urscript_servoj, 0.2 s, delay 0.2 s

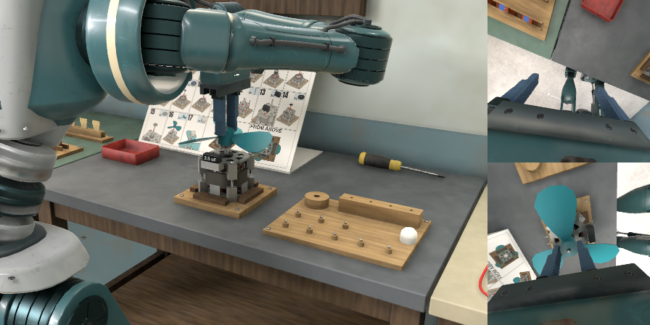R joints 79 52 -78 122 -94 97 -10, 378 -189 152, 0 -1 -100, -98 19 0, 31. L joints 106 58 -86 132 -72 97 -105, 320 200 244, 0 0 -100, 0 -100 0, 110. Torso joints 385. Base. Camera -601 -594 435, 89 33 -32, 35 -93 1
servoj([1.3857, 0.9020, -1.3563, 2.1313, -1.6338, 1.6949, -0.1701]) # right
rq_move(184) # right
servoj([1.8448, 1.0151, -1.5084, 2.2975, -1.2649, 1.6924, -1.8356]) # left
rq_move(0) # left
set_torso([0.385])
set_base([0.000, 0.000, 0.0000])

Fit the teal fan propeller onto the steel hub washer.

servoj([1.3655, 0.9027, -1.3683, 2.1277, -1.6576, 1.6777, -0.1756]) # right
rq_move(254) # right
servoj([1.8441, 1.0129, -1.5092, 2.2947, -1.2657, 1.6925, -1.8364]) # left
